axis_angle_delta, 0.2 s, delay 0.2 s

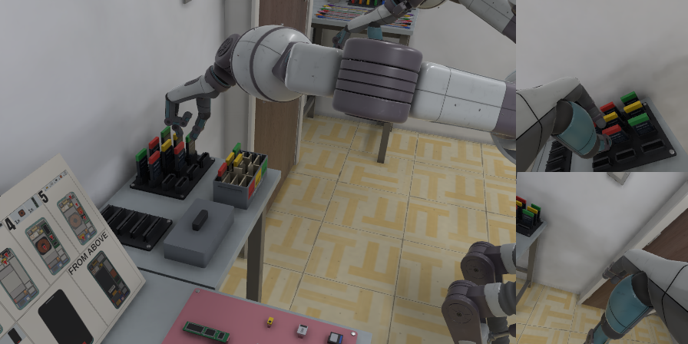R 601 -5 240, 0 0 -100, 100 0 0, 119, tips 21 -14 152, 30 130 154, 6 130 155. L 847 446 133, 8 3 -100, -91 -40 -9, 5, tips 21 -40 153, 24 -76 155, 8 -54 92. Base. Camera 84 1313 738, 45 -72 -53, -83 -55 4

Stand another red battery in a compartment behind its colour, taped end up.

right position: 0.0 0.0 0.0; rotation: 0.74 0.68 0.00 0.1
left position: 2.1 0.5 -1.7; rotation: 0.16 -0.99 0.02 0.7; thumb: 0.0 0.0 0.0; index: 0.0 0.0 0.0; middle: 0.0 -0.1 0.1
base: 0.0 0.0 0.0
